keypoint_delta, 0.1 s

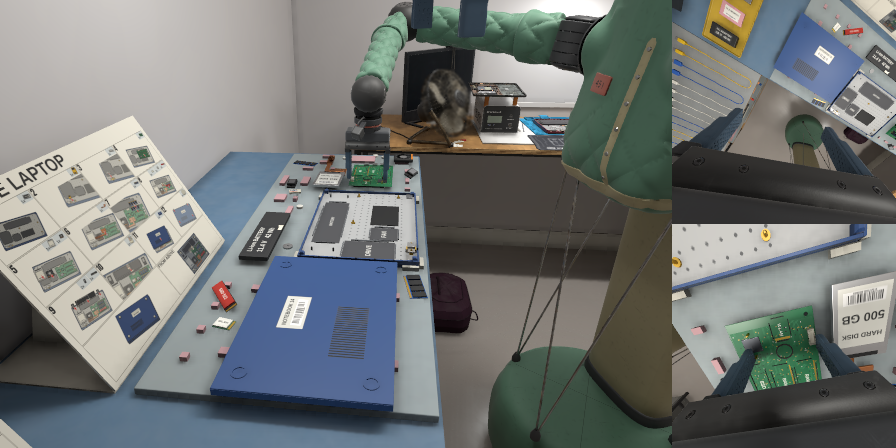R 77 431 1180, 0 100 0, -99 0 13, 84. L 99 22 474, 0 100 0, -18 0 98, 110. Base. Camera 467, -1 44 90, 100 1 0

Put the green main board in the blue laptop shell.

R500490499490500502510501499 L500500500
